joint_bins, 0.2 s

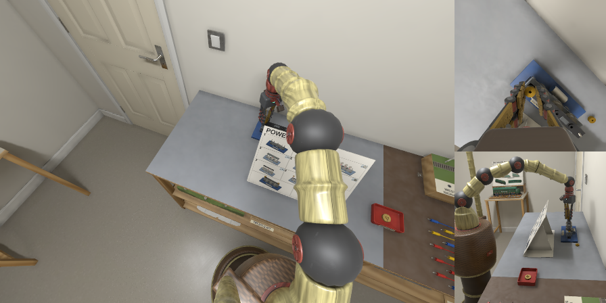R joints -42 49 16 52 0 63 -24, 619 524 113, 0 0 -100, 91 -42 0, 23. Torso joints 252. Base. Camera 29 245 885, 36 33 -87, 68 -73 0

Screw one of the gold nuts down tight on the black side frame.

128 128 128 128 128 128 214 27 128 128 128 128
